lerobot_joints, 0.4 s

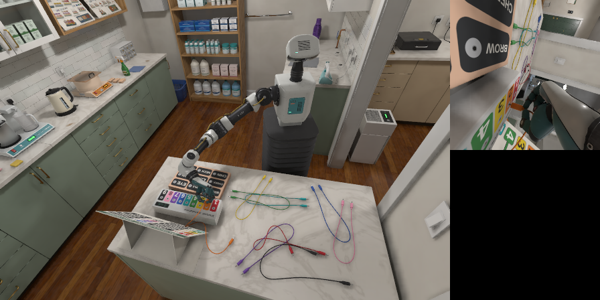R joints 26 58 64 114 -68 -143, 550 -528 977, 88 0 -47, 0 100 0, 0, tips 15 40 107, 19 55 109, 6 45 62, -10 43 56, -22 42 51. Torso joints 366. Base. Camera 1152 -338 1898, -73 -7 -68, -1 100 -9
{"j1.pos": 25.7, "j2.pos": 58.0, "j3.pos": 63.9, "j4.pos": 113.7, "j5.pos": -68.4, "j6.pos": -142.7, "grip.pos": 0, "thumb_x.pos": 15.3, "thumb_y.pos": 39.6, "thumb_z.pos": 106.7, "index_x.pos": 18.5, "index_y.pos": 54.7, "index_z.pos": 109.2, "middle_x.pos": 6.3, "middle_y.pos": 45.5, "middle_z.pos": 62.4, "ring_x.pos": -9.9, "ring_y.pos": 43.1, "ring_z.pos": 56.0, "little_x.pos": -22.0, "little_y.pos": 41.7, "little_z.pos": 50.5, "t1.pos": 366.2, "forward.pos": 0.0, "left.pos": 0.0, "turn_left.pos": 0.0}

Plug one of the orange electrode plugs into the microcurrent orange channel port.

{"j1.pos": 25.6, "j2.pos": 57.6, "j3.pos": 62.6, "j4.pos": 113.5, "j5.pos": -68.8, "j6.pos": -143.8, "grip.pos": 0, "thumb_x.pos": 19.3, "thumb_y.pos": 56.6, "thumb_z.pos": 95.7, "index_x.pos": 22.5, "index_y.pos": 36.7, "index_z.pos": 96.2, "middle_x.pos": 6.3, "middle_y.pos": 45.5, "middle_z.pos": 62.3, "ring_x.pos": -10.1, "ring_y.pos": 42.5, "ring_z.pos": 55.8, "little_x.pos": -21.5, "little_y.pos": 41.8, "little_z.pos": 50.9, "t1.pos": 366.1, "forward.pos": 0.2, "left.pos": 0.0, "turn_left.pos": 0.0}
